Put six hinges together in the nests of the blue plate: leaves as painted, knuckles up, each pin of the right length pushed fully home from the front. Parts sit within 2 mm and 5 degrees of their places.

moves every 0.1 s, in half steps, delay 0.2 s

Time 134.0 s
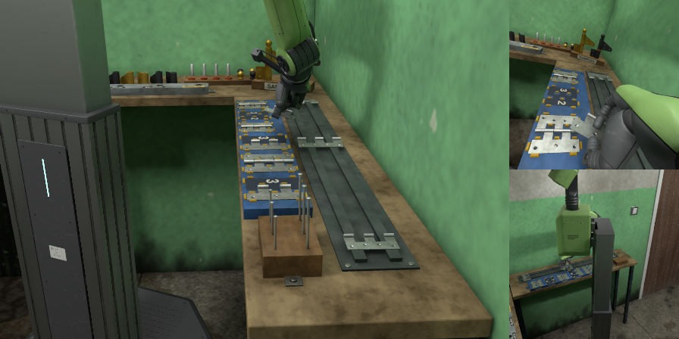C522 R509586556472594520532490594007t518531607i518561609m506544564r490542558e496481498

R500500500 B466498573
B467498572
B469498567
B473498559
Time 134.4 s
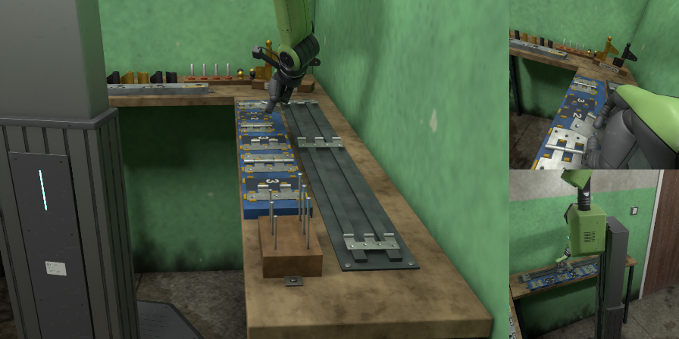C522 R502586566468594513510490599007t518531607i518561609m506544564r490542558e502481507

R500500500 B478499548
B483499536
B489499523
R500500500 B495499510
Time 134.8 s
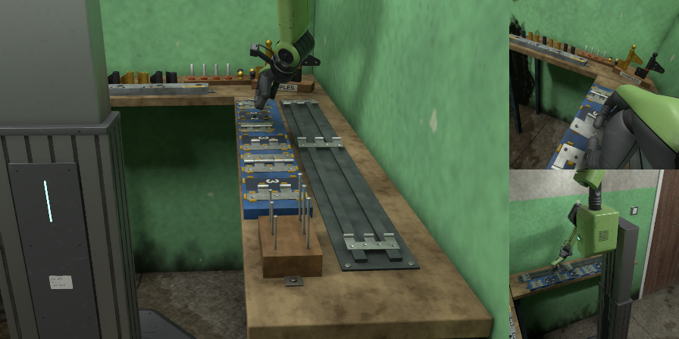C522 R495586573466594508494490599007t518531607i518561609m506544564r490542558e505481514

hold
R500500500
hold
R501500498
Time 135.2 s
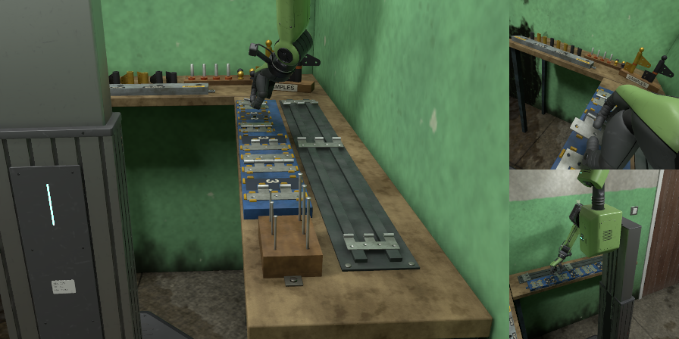C522 R494586574466594507491490599007t518531607i518561609m506544564r490542558e506481515

hold
hold
hold
R500506509504502497500 B500500500
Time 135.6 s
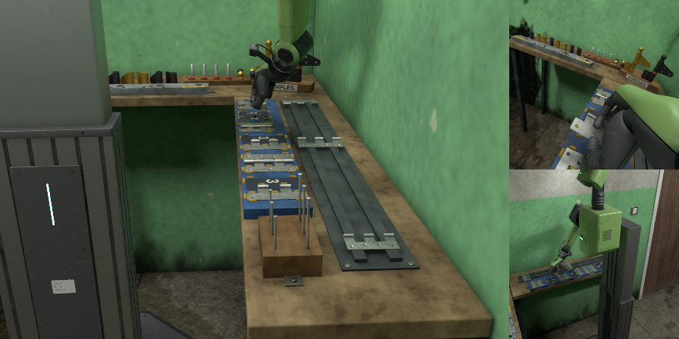C522 R494587573466594507491490599007t518531607i518561609m506544564r490542558e506481515

R500512518505504494500
R500522525508506489500
R500528530510508485500
R499528524507506486500
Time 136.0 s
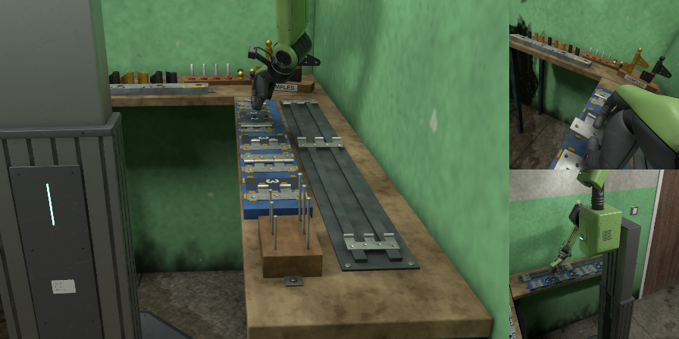C522 R495588576469595510492487599007t518531607i518561609m506544564r490542558e503485514

R497524514505504487500
R499518506503502490500
R499514502502500492500
R499510502501500494500
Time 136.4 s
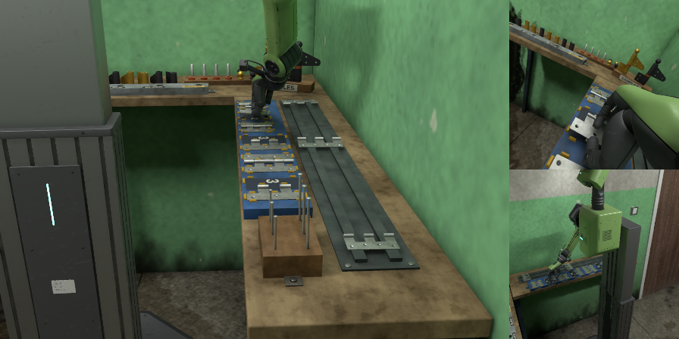C522 R495594581480597516495483598007t518531607i518561609m506544564r490542558e498492512

R499506502500500496500
R500504500499500497500
hold
hold
